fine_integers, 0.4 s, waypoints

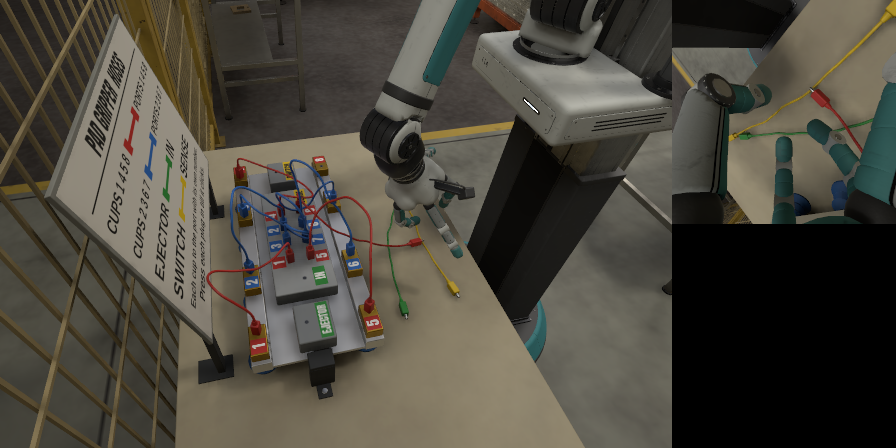R 367 193 113, -46 -20 -87, 88 -22 -42, 47, tips 0 -31 146, 113 -36 129, 19 26 147, -18 25 147, -113 -36 129. Base. Camera 675 710 668, -16 -67 -73, -97 22 1
36738,19298,11338,-22263,-18555,7451,4701,0,-3147,14640,11285,-3638,12895,1858,2557,14678,-1844,2546,14657,-11269,-3646,12894,0,0,0

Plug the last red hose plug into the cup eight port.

36695,19337,6520,-16709,-19560,7391,4732,0,-3208,14643,11293,-3635,12887,1829,2588,14676,-1842,2561,14653,-11241,-3651,12924,-3,13,1
